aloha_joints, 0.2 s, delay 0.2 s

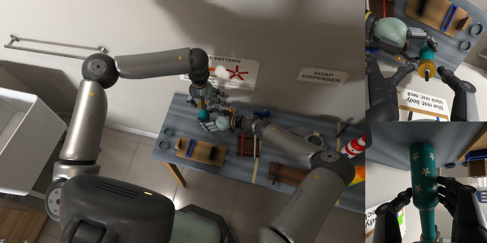R joints 81 28 -121 83 7 23 -16, 587 74 92, 9 91 -42, -100 10 1, 47, tips 0 -35 144, 23 29 146, 0 30 146, -23 28 146. L joints 113 13 -118 82 -71 25 91, 591 76 203, 0 0 -100, -39 92 0, 47, tips 0 33 145, 23 -101 130, 0 -31 147, -23 -101 130. Torso joints 744. Base. Camera 115 -157 1050, 38 30 -88, 37 -92 -15
[1.968, 0.219, -2.054, 1.427, -1.238, 0.438, 1.582, 0.37, 0.000, 0.033, 0.145, 0.023, -0.101, 0.130, 0.000, -0.031, 0.147, -0.023, -0.101, 0.130, 1.422, 0.483, -2.120, 1.452, 0.127, 0.409, -0.275, 0.37, 0.000, -0.035, 0.144, 0.023, 0.029, 0.146, 0.000, 0.030, 0.146, -0.023, 0.028, 0.146, 0.744, 0.000, 0.000, 0.000]

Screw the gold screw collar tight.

[1.952, 0.223, -2.029, 1.412, -1.266, 0.427, 2.132, 0.37, 0.000, 0.034, 0.145, 0.023, -0.103, 0.129, 0.000, -0.032, 0.147, -0.023, -0.103, 0.129, 1.423, 0.484, -2.120, 1.454, 0.127, 0.409, -0.275, 0.26, 0.000, -0.003, 0.134, 0.023, 0.010, 0.140, 0.000, 0.011, 0.141, -0.023, 0.011, 0.141, 0.743, 0.000, 0.000, 0.000]
